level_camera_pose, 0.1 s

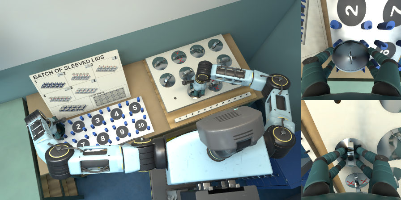R 246 1180 511, 0 100 0, -16 0 99, 25, tips 18 -20 130, 19 21 131, -19 20 131, -19 -21 131. L -477 1186 282, 2 100 1, 34 0 -94, 76, tips 19 46 131, 19 -46 131, -19 -47 131, -19 46 131. Base. Camera 2057, 0 93 36, 100 0 0
R562795378500600500484500599025t500500500i500500500m500500500r500500500 L381797321502600501534500406076t500500500i500500500m500500500r500500500 B500500500

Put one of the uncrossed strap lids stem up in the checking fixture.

R562795378500600500484500599016t500504500i500495500m500496500r500505500 L381796320502600501534500406077t500502500i500498500m500498500r500501500
